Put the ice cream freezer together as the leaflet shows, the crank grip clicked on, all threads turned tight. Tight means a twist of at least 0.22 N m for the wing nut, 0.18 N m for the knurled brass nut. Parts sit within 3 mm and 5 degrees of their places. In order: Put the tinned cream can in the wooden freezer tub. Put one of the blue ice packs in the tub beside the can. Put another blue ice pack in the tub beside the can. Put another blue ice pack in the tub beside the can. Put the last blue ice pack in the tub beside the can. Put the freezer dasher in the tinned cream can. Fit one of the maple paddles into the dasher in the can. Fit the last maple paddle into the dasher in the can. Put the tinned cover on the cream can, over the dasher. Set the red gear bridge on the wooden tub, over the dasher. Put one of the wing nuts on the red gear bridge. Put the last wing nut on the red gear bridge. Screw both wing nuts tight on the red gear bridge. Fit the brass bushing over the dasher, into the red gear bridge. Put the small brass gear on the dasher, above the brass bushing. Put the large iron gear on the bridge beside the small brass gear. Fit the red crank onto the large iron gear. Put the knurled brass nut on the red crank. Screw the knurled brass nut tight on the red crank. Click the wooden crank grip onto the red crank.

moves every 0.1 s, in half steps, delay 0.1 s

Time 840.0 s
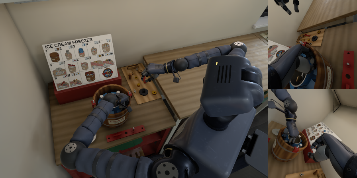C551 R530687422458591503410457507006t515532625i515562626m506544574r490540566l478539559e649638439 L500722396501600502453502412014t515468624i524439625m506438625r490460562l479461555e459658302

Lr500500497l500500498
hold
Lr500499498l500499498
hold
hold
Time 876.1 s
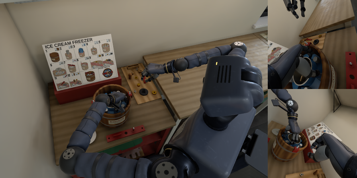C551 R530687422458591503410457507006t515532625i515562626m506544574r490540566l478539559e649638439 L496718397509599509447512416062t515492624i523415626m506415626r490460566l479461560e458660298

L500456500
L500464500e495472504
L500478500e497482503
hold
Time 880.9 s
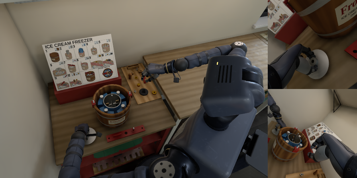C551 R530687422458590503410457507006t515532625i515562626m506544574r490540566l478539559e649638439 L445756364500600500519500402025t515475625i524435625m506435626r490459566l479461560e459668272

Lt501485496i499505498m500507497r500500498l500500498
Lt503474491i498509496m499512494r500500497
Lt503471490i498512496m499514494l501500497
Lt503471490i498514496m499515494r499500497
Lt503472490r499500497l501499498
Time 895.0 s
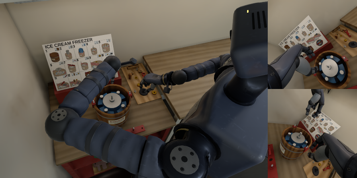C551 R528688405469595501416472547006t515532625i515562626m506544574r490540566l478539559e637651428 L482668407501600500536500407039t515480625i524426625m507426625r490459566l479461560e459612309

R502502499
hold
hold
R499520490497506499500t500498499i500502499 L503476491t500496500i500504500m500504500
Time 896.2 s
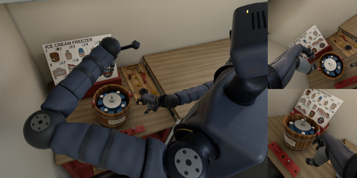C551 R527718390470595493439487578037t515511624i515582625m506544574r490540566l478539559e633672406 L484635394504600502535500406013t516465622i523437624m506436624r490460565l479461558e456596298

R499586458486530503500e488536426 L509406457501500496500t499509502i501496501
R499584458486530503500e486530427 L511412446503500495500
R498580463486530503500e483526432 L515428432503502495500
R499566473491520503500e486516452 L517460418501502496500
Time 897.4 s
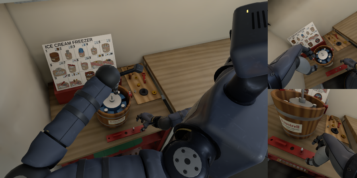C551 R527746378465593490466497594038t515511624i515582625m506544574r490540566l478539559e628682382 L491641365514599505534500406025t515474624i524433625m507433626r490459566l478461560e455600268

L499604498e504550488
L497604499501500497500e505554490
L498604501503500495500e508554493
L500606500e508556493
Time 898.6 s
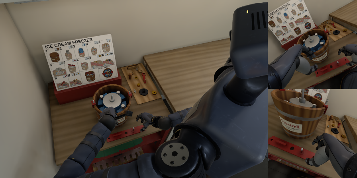C551 R527746378465593490466497594038t515511624i515582625m506544574r490540566l478539559e628683382 L490709365523597509534500406026t515474624i524433625m507433626r490459566l478461560e461634266

L499604498503500495500
L499604498
L499600498501500497500
L500582500
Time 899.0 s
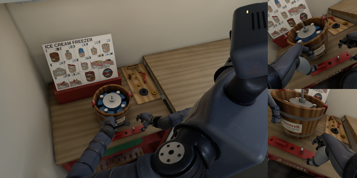C551 R527746378465593490466497594038t515511624i515582625m506544574r490540566l478539559e628683382 L490732365526596509534500406026t515474624i524433625m507433626r490459566l478461560e466646269

L498560501e518528517
L498532501e510514509
L500510500e503504503
hold
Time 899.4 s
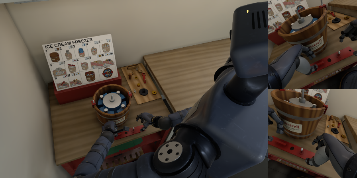C551 R527746378465593490466497594038t515511624i515582625m506544574r490540566l478539559e628682382 L490743365527596509534500406026t515474624i524433625m507433626r490459566l478461560e470652272

L500498500502500499500
hold
hold
R503520501 L500520500
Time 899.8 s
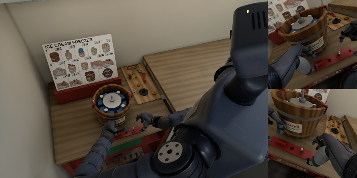C551 R527746378465593490466497594038t515511624i515582625m506544574r490540566l478539559e628682382 L490743365527596510534501406026t515474624i524433625m507433626r490459566l478461560e470652272

R504538501 L503540501497498499500
R504546501497500499500 L503546501
R503544501 L503544501
R501540502 L500540500
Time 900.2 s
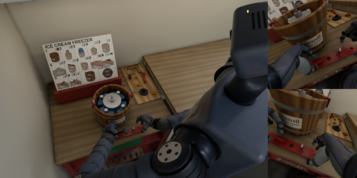C551 R527753378465593489466498594038t515511624i515582625m506544574r490540566l478539559e627683381 L490750365528596509534499406026t515474624i524433625m507433626r490459566l478461560e472656274

R500534500 L500534500
R500520500 L500518500
Re496500506 L502506499
Lm500499500
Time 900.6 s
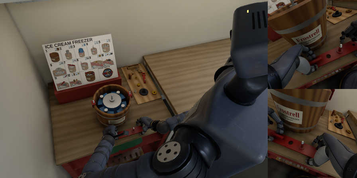C551 R527759379465593489466499594038t515510624i515582625m506544574r490540566l478539559e625684380 L491756365528596510534500406025t515474624i524433625m507433625r490459566l478461560e475659277

Lt500495500i500504500m500504500
Li500505500m500505500
Lt500495500i500505500
Rt500501500 Lt500496500i500505500m500505500
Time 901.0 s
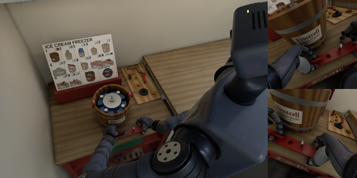C551 R527759379465593488466499594038t515510624i515582625m506544574r490540566l478539559e624683381 L491756365528596510534500406017t515469624i524437625m507437625r490459566l478461560e476660277

Lt500496500i500505500m500505500
Lt500496500i500506500m500505500
Rt499502500 Lt500496500i500506500m500505500
Lt500496500i500501500m500499500
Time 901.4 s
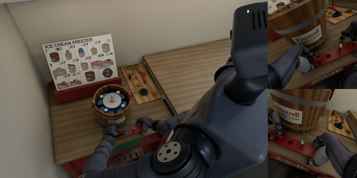C551 R527759379465593488466499594038t515510624i515582625m506544574r490540566l478539559e624683381 L491756365528596510534500406008t515465624i524442626m507442625r490459566l478461560e476659277

Lt500497499i499503499m499502499
Lt501488496i498508497m499506497r500500498l501500498
Lt502480492i497513495m499511495r500500497
Lt503477491i497514495m499512495l501500497
Lt503477490r500500497
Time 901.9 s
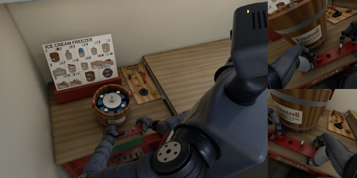C551 R527759379465593488466499594038t515510624i515582625m506544574r490540566l478539559e624683381 L491756365528596510534499406005t515463624i524444626m506443625r490459564l479461558e476660277

Lt502484494i498510496m500507497r500500497l501500497
Rt499503500 Lt502481493i498510496m500508497
Lt502484494i498509496m500507497r499500497l500500498
Ll500500498
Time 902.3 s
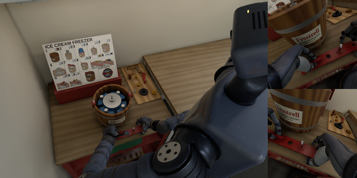C551 R527759379465593488466499594038t515510624i515582625m506544574r490540566l478539559e624683381 L491756365528596510535499406005t515464624i524444625m506444625r490460560l479461554e476660276

Lr500499497l500500498
Rt499503501 Lt501483494i498509497l500499498
Lr500499498
Ll500499499
L501494502499500504500
L503486503496500508500r500499499l500499499
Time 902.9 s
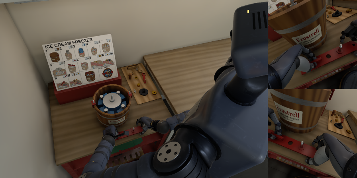C551 R527759379465593488466499594037t515511625i515582625m506544574r490540566l478539559e624683381 L491756365528596510534499406005t515464624i524444626m506444625r490459557l479460552e476660277

L506476504496500512500t502482493i498510496
Rt500502499i500496500 L508470504494500515500t502480492i498511496m499509496l500499499
Ri499495500 L507470502494500515500t503478491i498512495m499510495r499499499
Rt500503499i500495500 L506472504498500511500t503476490
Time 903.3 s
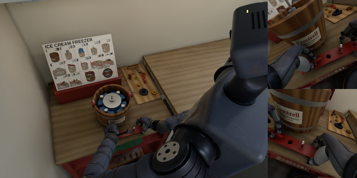C551 R527759379465593488466499594037t515511625i515582625m506544574r490540566l478539559e625683381 L491753365519598506535499406005t515464624i524444626m506444625r490458556l478459551e477660274

Rt500505500i500495500 L503484503498500507500
Ri500495500 Li497512495
Rt500505500i500495500
R502502499t500505500i500496500
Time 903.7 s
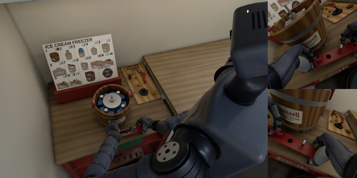C551 R527759379465593488466499594031t516513625i515574625m506544574r490540566l478539559e624683381 L492749366514599505535500406004t515464624i524444626m506444625r490457556l478458551e477660273

Rt499505500i500496500
Rt499505500i500496500
Rt499501500i500499500
Rt500510499i501492499m500500499r500500499
Rt500520497i502483496m500500497r500500497l501501498
Rt501527494i503477493
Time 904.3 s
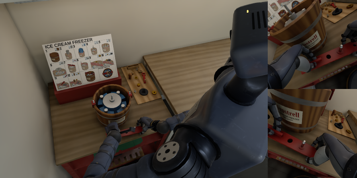C551 R527759378465593488466499594027t516515625i515570625m506544573r490540565l478539559e625683381 L492749366514599505535500406004t514464624i524444626m506444625r490457556l478458551e477660273

R500496500502500499500m500500497r500500497l501501497 L500494500501500497500
R500474500505500490500t501527493i503476492m500500497r500500497 L497484499503500491500
R497448499507500483500t501523495i503479494m500500497l500500498 L492472496507500483500
R497434499506500481500t502525495i504477493m500500497r500500497l500500498 L491462497506500481500
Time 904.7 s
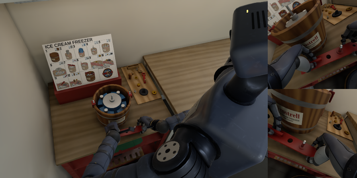C551 R528756379470595490466499594025t515517624i515569625m506544569r490540561l479540556e624684380 L492747366518598506535500406004t515463624i524444626m506444625r490457556l478458551e476659273

R497428499506500485500t502526494i504476492m500500497l500500498e494500506 L492452496505500484500
R499418498504500492500m500500497r500500497l500501498e499498511 L496430499e467454490
R500410500m500500497l500501498 L500412500e468450486
R503406501 L503404501e470450485
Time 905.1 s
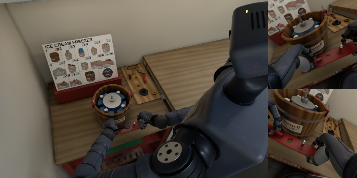C551 R527739378478597494466499594025t516517624i515570625m507544565r491540558l479540553e624683381 L491735366527596510535500406004t514463624i524444626m506444625r490457556l478458551e469651270

R503406501m500501498r499501499l500501498 L502404499e473450484
R500406500 L500404500e477452487
R498406501 L498404501e477450489
R496406506r500501499 L496406506e477450495
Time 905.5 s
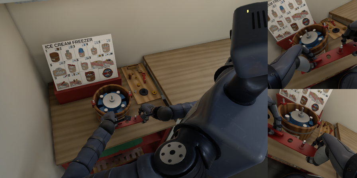C551 R527719379478597493466499594026t516517624i515570625m506545563r490541557l478542551e624683383 L491715366527596510535500406004t514463624i524444626m506444625r490457556l478458551e464641267

R491410516 L491410516e479450505
R478428535 L478428535
R465450552r500502499 L465448554
R456472563 L455470566
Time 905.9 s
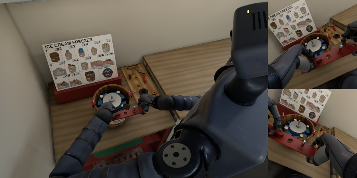C551 R524702384478597494466498594026t516517624i515570625m506545563r490542556l478542551e617684385 L487698371527596509535500406004t515463624i524444626m506444625r490457556l478458551e459631268

R453486568 L450484572
R454494570e462492536 L452492571e493484566
R454494570e462488538 L453494568502502499500
R454494570502502499500e461486534 L452492569
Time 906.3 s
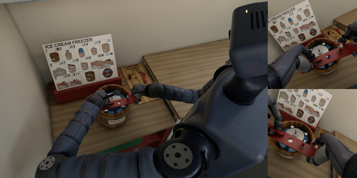C551 R514700399479597493466499594026t516517624i515570625m506545563r490543556l478542551e608683391 L477695386528596509534499406004t514463624i524444626m506444625r490457556l478458551e457627280

R455494568e462486530 L453492568
R462494557 L460494558
R472494543 L472496541
R486496522 L484494520
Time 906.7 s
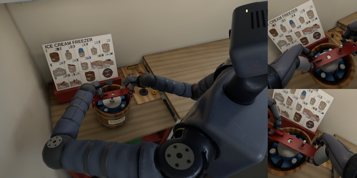C551 R504699413479598494466499594026t516517624i515570625m506545563r490543556l478542551e599680398 L467695401528596509534499406004t515463624i524444626m506444625r490457556l478458551e458625296

R497496505501500502500
hold
R503498497 L501496497
hold
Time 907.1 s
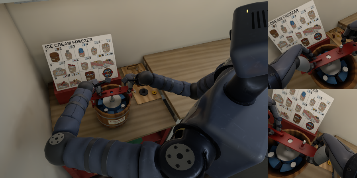C551 R503698414478597494466498594026t516517624i515570625m506545563r490543556l478542551e599679399 L467694401528596510534500406004t515463624i524444626m506444625r490457556l478458551e459626297

hold
R502512499 L502510499
R502524499 L501522497
R503530501500498500500 L503528495500498500500
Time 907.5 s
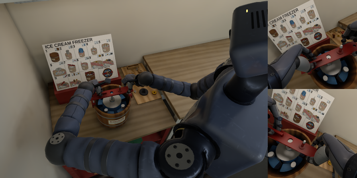C551 R503701414478597494466498594026t516517624i515570625m506545563r490543556l478542551e599680398 L467696401528596509534500406004t514463624i524444626m506444625r490457556l478458551e459626297

R503526501 L501528497
R503522501 L502522499
R502516499 L500514500
R502512499 L499510498
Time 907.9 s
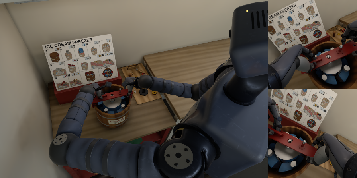C551 R503706414479597494465499594026t516517624i515570625m506545563r490543556l478542551e601680398 L467702401528596510535500406004t515463624i524444626m506444625r490457556l478458551e460630297

R501512497 L499510498
R501514497 L501512497
R502514499 L501514497
R502508499
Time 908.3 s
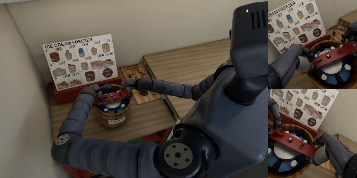C551 R503710414479597494465499594026t516517624i515570625m506545563r490543556l478542551e602681397 L467705401528596510535500406004t515463624i524444626m506444625r490457556l478458551e461631298

hold
L500496500
hold
R502498499
R502504499 L501504497
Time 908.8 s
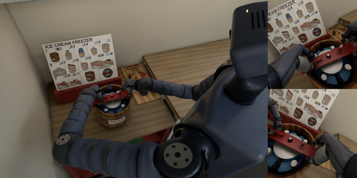C551 R503711414478597494465499594026t516517624i515570625m506545563r490543556l478542551e602681396 L467706401528596510535500406004t515463624i524444626m506444625r490457556l478458551e461632298

R502512499t501520496i503481495 L501512497t501482493i498510496m500508496
R502510499t500507499i501493499e502498506 Lt500494498i499503499m500503499
Rt500499500i500501500 Lt500501500i500499500m500499500
Rt500498500i500502500 L500502500t500502500i500498500m500498500
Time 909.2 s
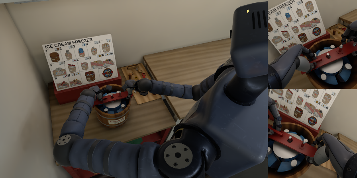C551 R504712414478597494466498594027t516516624i515571626m506545563r490543556l478542551e603681397 L467708401527596510535500406006t515464624i524444626m506443625r490457556l478458551e461633298

Rt500497500i500503500 Lt500503500i500497500m500496500
Rt500496500i500504500 Lt500504500i500496500m500495500
Rt500492500i500511500m500499505r500498504l500498504 Lt500507500i500491500m500490501r500500503l500502504
Rt499496500i499509500m500500506r500499504l500499503 Lt500505500i500493500m500490501r500501504l500501503
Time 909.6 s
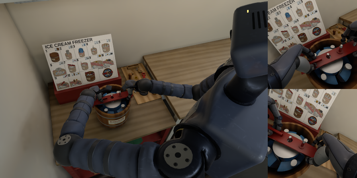C551 R504712414478597494465498594033t516512624i515575626m506545563r490543556l478542551e603680397 L467708401527596510535500406013t514468624i524440626m506440624r490457556l478458551e462633298

Rt499499500i500506500m500500506r500498507l501498506 Lm500491501r500502507l501502506
Rt499502500m500500506r500500504 Lm500493501r500501504l501500503
Rm500499505r500500503l500500503 Lr500499504l500500503
Rt500501500r500500502l500500502 Lr500500502l500500502
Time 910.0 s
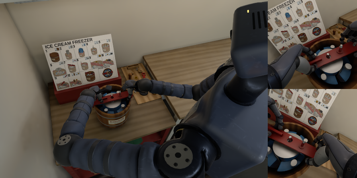C551 R504712414478597494465498594038t515510624i515583626m507544572r490541563l479539557e603680397 L467708401527596510535500406025t514472624i524434626m506431625r490459563l478460557e461633298

Rr500500502l500500502 Lm501498501r500500502
Rm500500501 Lt501500500
R500496500r500499501 L500498500m501499501r500500501l501500501
R500474500r500499501 L502480499r500501501
R500450500 L497460499501500502500m500500501e489474491
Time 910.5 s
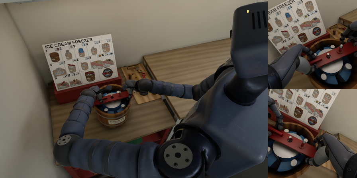C551 R504712414478597494465498594038t515511624i515583626m506544574r490541565l478539559e603680397 L467707401528596510535500406026t515473624i524434626m507430626r490459565l478461559e461632298

R500436500r500500501 L482450491504504507500m499503500r500501501e485468480
R500430500 L465454478508508512500e483470463
R499434498 L446462465512510517500m500503499
R499448498 L433470457514514523500
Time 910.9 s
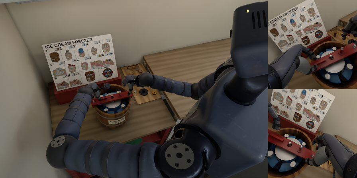C551 R504698414478597494466498594038t515511624i515583626m506544574r490540566l478539559e598679400 L462698398521597513531506405024t515473624i524434626m506432626r490460566l479460559e458626291

R500470500 L428472455517514524500
L428474455518514523500
L428476455518512523500
L430476456518512521500
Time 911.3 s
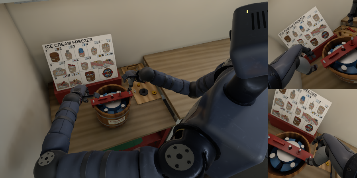C551 R504692414478597494465498594038t515511624i515583626m506544574r490540566l478539559e597679400 L447692390508597522520521404024t515473624i524434626m507434625r490460566l479460559e456624281

L444480464515510518500
L458486476511508513500
R500500500 L479494488
hold
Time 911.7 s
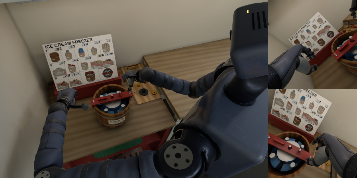C551 R504692414478597494465498594038t515511624i515583626m506544574r490540566l478539559e597679400 L434688382497594533510534406024t515473624i524434626m507434625r490460566l479460559e458627271

L501500502501500502500
hold
L502500499
hold
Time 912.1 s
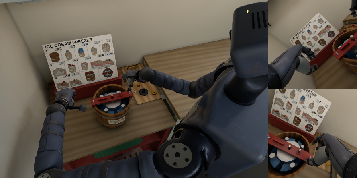C551 R504692414478597494465498594038t515511624i515583626m506544574r490540566l478539559e597679400 L434688382496594534509534406024t515473624i524434626m507434625r490460566l479460559e458627271

B500500501
B500500510
B500500527
R499500498 L499500496 B500500546
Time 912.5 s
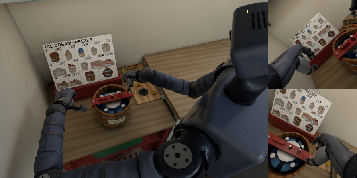C551 R502692413478597493464499593038t515511624i515583626m506544574r490540566l478539559e594679401 L433688380495594534511534407024t515473624i524434626m507434625r490460566l479460559e459627267

R496498495502498499500 B500500558
L497500492 B500500562
R499500496 B500500558
B500500546
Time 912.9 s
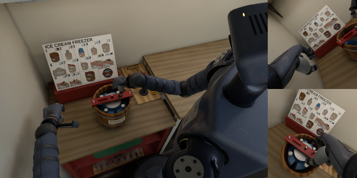C551 R487692399480598491450498586038t515511624i515583626m506544574r490540566l478539559e582679401 L424688356491594533525534409024t515473624i524434626m507434625r490460566l479460559e466627250

R504500505 B500500529
L502498506
R502500506 L501500508
hold
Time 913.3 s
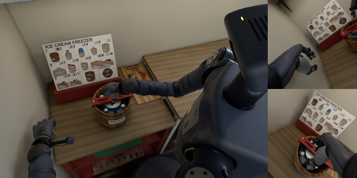C551 R480692389481598489441498581038t515511624i515583626m506544574r490540566l478539559e573679400 L421688340488594532533534412024t515473624i524434626m507434625r490460566l479460559e473627239

L500500500
hold
hold
hold
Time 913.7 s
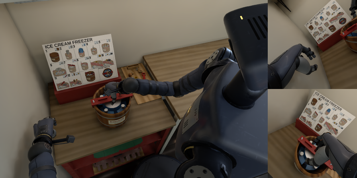C551 R480692390481598489442498581038t515511624i515583626m506544574r490540566l478539559e574679400 L421688341488594532533534412024t515473624i524434626m507434625r490460566l479460559e473627239

hold
hold
Rt500499500i500502500m500500502
Rt500493501i502509501m499502516
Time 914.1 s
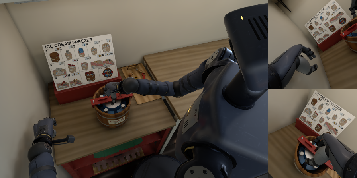C551 R480692390481597489442498581038t515511624i515583626m506544574r490540566l478539559e574679400 L421688341488594532533534412024t515473624i524434626m507434625r490460566l479460559e473627239

Rt500485500i505517500m498519539
Rt500481499i506517499m499543546
Rt500484498i507514498m501556533
Ri504507498m502545512
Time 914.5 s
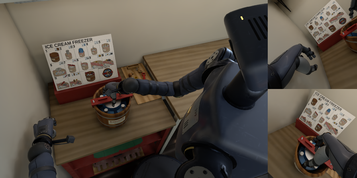C551 R480692390481598489442498581068t515497625i520599626m504560613r490540566l478539559e574679400 L421688341488594532533534412024t515473624i524434626m507434625r490460566l479460559e473627239

Rm501524501
hold
hold
hold
